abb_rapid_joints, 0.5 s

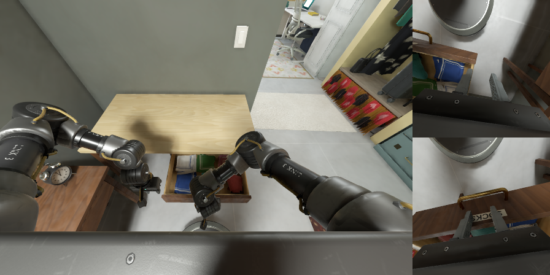R joints 61 -11 -128 98 -71 -47 27, 302 -8 735, 28 0 -96, 1 100 0, 40. L joints 80 35 -126 127 -59 -31 -4, 326 252 832, 0 0 -100, 0 100 0, 40. Torso joints 816. Base. Head 0 52. Camera 125 0 1504, 61 0 -79, 0 -100 0
T_ROB_R: MoveAbsJ [61.0,-11.0,-127.7,98.4,-71.2,-47.5,27.0], vmax, fine, tool0;
T_ROB_R: g_MoveTo 40.4;
T_ROB_L: MoveAbsJ [79.9,34.7,-126.4,126.9,-58.6,-31.0,-3.9], vmax, fine, tool0;
T_ROB_L: g_MoveTo 39.7;
Set_torso [815.7];
Set_base [0.0,0.0,0.0];
Set_head [0.0,52.1];

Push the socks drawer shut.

T_ROB_R: MoveAbsJ [61.4,-8.6,-125.7,94.7,-68.9,-50.0,19.5], vmax, fine, tool0;
T_ROB_R: g_MoveTo 40.3;
T_ROB_L: MoveAbsJ [79.9,34.7,-126.4,126.8,-58.7,-30.9,-3.9], vmax, fine, tool0;
Set_base [-0.1,0.0,0.0];
